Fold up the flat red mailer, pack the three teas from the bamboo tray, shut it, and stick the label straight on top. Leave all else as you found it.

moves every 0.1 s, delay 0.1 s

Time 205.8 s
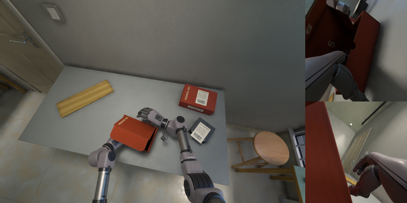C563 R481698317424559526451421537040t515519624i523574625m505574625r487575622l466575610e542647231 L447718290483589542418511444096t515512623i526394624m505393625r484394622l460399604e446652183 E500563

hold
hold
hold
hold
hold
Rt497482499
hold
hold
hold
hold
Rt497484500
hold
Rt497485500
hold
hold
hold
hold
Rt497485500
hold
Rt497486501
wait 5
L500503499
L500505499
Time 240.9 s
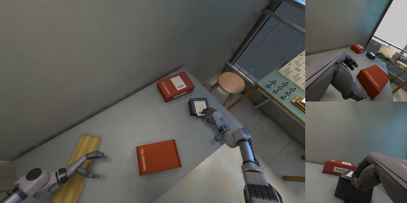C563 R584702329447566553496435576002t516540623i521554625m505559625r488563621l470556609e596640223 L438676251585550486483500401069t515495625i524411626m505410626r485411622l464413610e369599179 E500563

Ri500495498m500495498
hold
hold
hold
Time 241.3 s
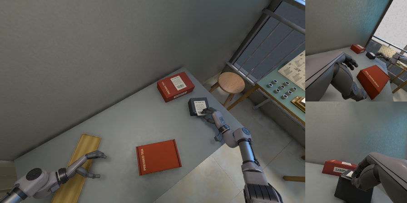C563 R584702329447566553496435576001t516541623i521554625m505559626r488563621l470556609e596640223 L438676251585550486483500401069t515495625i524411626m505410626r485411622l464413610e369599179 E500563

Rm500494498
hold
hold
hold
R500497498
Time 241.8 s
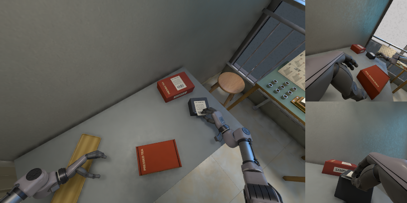C563 R584702329447566553496435576001t516541623i521554625m505559626r488563621l470556609e596640224 L438676251585550486483500401069t515495625i524411626m505410626r485411622l464413610e369599179 E500563

R500490498t501506498
R500483497t501506498i499493498
R500478497
R500471497t501502499i500495498m500499499
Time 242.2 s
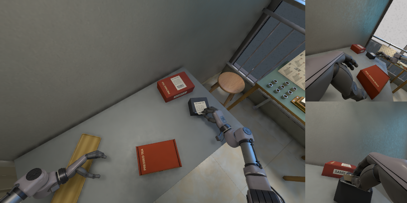C563 R584696328447566553496436577000t516542623i521553625m505555625r488563621l470555609e598640217 L438676251585550485483500401069t515495625i524411626m505410626r485411622l464413610e369599179 E500563

R499467496i500496498m500499500
R497467493
R494471491500499501500i500497499
R487477487500498501500
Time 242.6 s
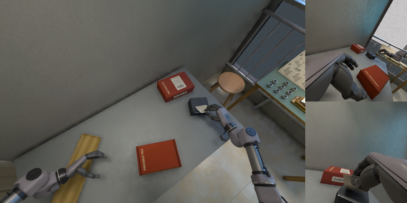C563 R583682326447566552496436577000t516541623i521552624m505555625r488563621l470555609e604638208 L438676251585550485483500401069t515495625i524411626m505410626r485411622l464413610e369599179 E500563

R480483483501497500500
R472491478501496500500
R466497475501495501500
R463501473500495501500
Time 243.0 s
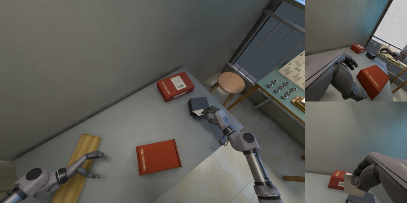C563 R572678317444566550492435576000t516541623i521552625m505555625r488563621l470555609e603638198 L438676251585550485483500401069t515495625i524411626m505410626r485411622l464413610e369599179 E500563

R461501471500495501500
R461501469501495501500
R461501468501496502500
R462501468501496502500
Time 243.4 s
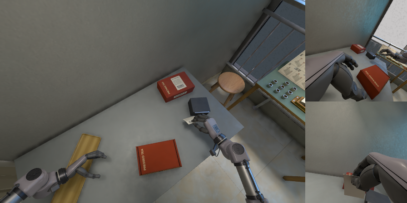C563 R556678304440565547488434574000t516541623i521552625m505555625r488563621l470555609e595641186 L438676251585550485483500401069t515495625i524411626m505410626r485411622l464413610e369599179 E500563

R462500467502496501500
R463500467502497501500
R464500467502497501500
R464500466502497501500
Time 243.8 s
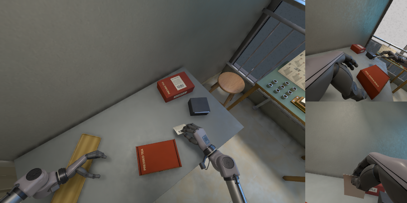C563 R540678290437562546486432572000t516541623i521552625m505555625r488563621l470555609e583643174 L438676251585550485483500401069t515495625i524411626m505410626r485411622l464413610e369599179 E500563

R465499465503498501500t501504499i500496498
R466499464503499501500
R467499464503500501500t501505498i500495498m500499499
R467497462504502500500t501506498
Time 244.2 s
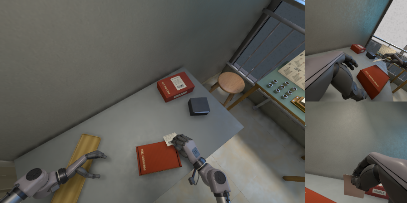C563 R525678275436560548485429569000t516541623i521552624m505555625r488563621l470555609e567640160 L438676251585550485483500401069t515495625i524411626m505410626r485411622l464413610e369599179 E500563

R470495463504503500500i500494498m500498499
R477495470503502500500
R485496480502501499500
R493498491
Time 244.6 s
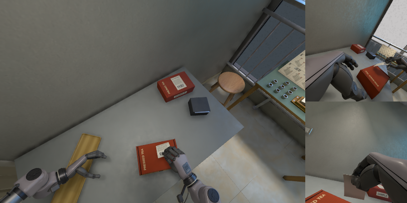C563 R515676262439558554487426566000t516541623i521552625m505555625r488563621l470555609e553633148 L438676251585550485483500401069t515495625i524411626m505410626r485411622l464413610e369599179 E500563

Rt501503500i500496499m500500499
R500500500
Rt502504499
R500501500500500501500i500495498m500499500 L501501500501500500500
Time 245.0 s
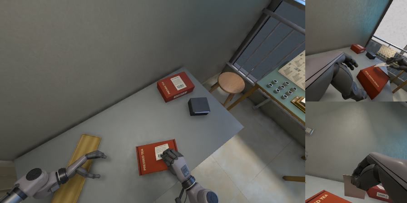C563 R515676261439558553487426566000t516541624i521552625m505556624r488563621l470555609e552632148 L438676251585550486483500401069t515495625i524411626m505410626r485411622l464413610e369599179 E500563

R500505502500502504500 L506505503508502500500
R500510503499504507500 L513509507516503500500
R501513504498504510500 L524511512523505500500
R501513504498504510500 L532511514526506501500
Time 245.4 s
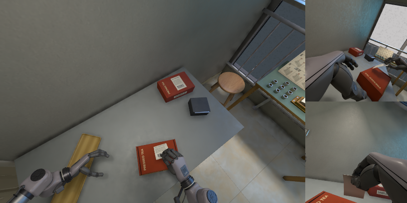C563 R514679262436553555497426567000t516541624i521552625m505555624r488563621l470555609e555634150 L444679254585553492479520404069t515495625i524411626m505410626r485411622l464413610e379612173 E500563

R501514503499503507500 L541510517527506500500
R500515500499502504500 L548510518527505500500
R502514495499501502500 L552509518524505499500
R502512492 L552507517521505499500
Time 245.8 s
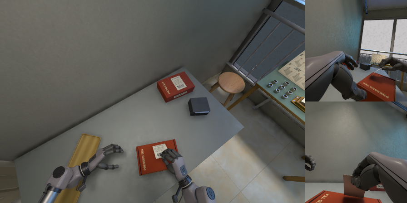C563 R515684262434549557505427568000t516541624i521552625m505555624r488563621l470555609e557636153 L463683261585553506472554421069t515495625i524411626m505410626r485411622l464413610e404634171 E500563

R502512490 L553506517520505499500
R502512490 L552506517518505498500
R502513490 L552504516517505498500
R501513491 L549501515515505498500
